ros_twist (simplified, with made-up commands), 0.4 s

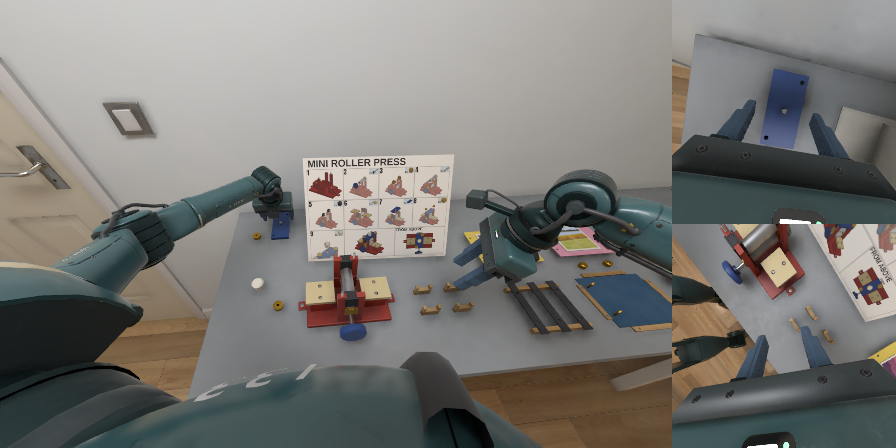R 439 -111 213, 1 35 -94, 100 1 1, 46. L 614 403 52, 34 18 -92, 41 -91 -3, 76. Base. Camera 107 27 599, 68 23 -70, 32 -95 0

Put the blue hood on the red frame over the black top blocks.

right_twist: {linear: {x: 0.000, y: 0.000, z: 0.000}, angular: {x: 0.00, y: 0.00, z: 0.00}}
right_gripper: {position: 0.046}
left_twist: {linear: {x: 0.004, y: -0.005, z: -0.076}, angular: {x: -0.01, y: -0.03, z: 0.00}}
left_gripper: {position: 0.076}
cmd_vel: {linear: {x: 0.000, y: 0.000}, angular: {z: 0.000}}
